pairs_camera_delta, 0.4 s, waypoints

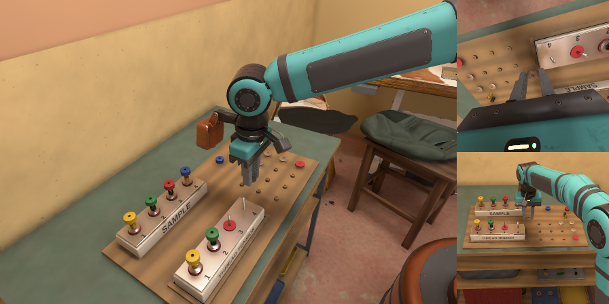R 55 60 661, 5 80 59, -55 52 -65, 25. Camera 1279, -4 -81 -59

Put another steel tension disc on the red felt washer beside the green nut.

position x=-50 y=+52 z=-67 rotation rx=-0.1 ry=+0.1 rz=+0.7 grip=-25
